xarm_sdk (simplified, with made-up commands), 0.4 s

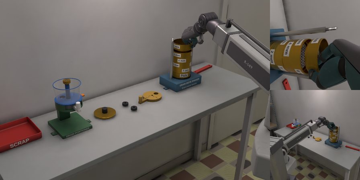R 598 -389 230, 1 -60 -80, 100 2 -1, 0, tips 17 45 120, 21 58 122, 3 56 121, -12 68 120, -27 74 108. Camera -3 1144 765, 47 -77 -44, -85 -52 0
arm.set_servo_cartesian([598.3, -388.6, 230.0, -179.4, 36.8, 91.7])
arm.set_gripper_position(0)
arm.move_thumb(17.1, 45.1, 119.8)
arm.move_index(20.8, 57.9, 121.8)
arm.move_middle(3.3, 56.0, 121.4)
arm.move_ring(-12.3, 68.1, 119.5)
arm.move_little(-26.8, 74.5, 107.6)

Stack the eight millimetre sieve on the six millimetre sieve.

arm.set_servo_cartesian([598.2, -387.2, 213.3, -178.8, 35.7, 92.1])
arm.move_thumb(19.2, 66.1, 107.3)
arm.move_index(20.8, 52.5, 120.5)
arm.move_middle(4.5, 46.4, 117.7)
arm.move_little(-26.7, 74.4, 107.6)
